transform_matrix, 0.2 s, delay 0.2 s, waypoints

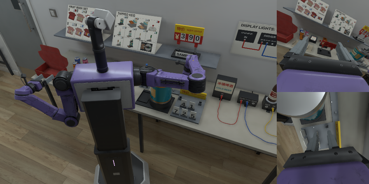R 300 -527 1013, 21 17 -96, 88 -45 12, 31. L 244 428 1156, 90 -43 -7, -41 -89 20, 94. Base. Camera -895 -188 1977, 75 0 -66, -4 -100 -4
right matrix: 0.414 0.885 0.214 0.300 0.876 -0.451 0.172 -0.527 0.249 0.117 -0.962 1.013; gripper: 0.031
left matrix: 0.148 -0.406 0.902 0.244 0.156 -0.891 -0.426 0.428 0.976 0.204 -0.069 1.156; gripper: 0.094
base: 0.000 0.000 0.000

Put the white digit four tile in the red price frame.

right matrix: 0.425 0.891 0.160 0.255 0.841 -0.454 0.293 -0.547 0.334 0.010 -0.943 0.914
left matrix: 0.148 -0.405 0.902 0.245 0.157 -0.891 -0.426 0.427 0.976 0.205 -0.069 1.155
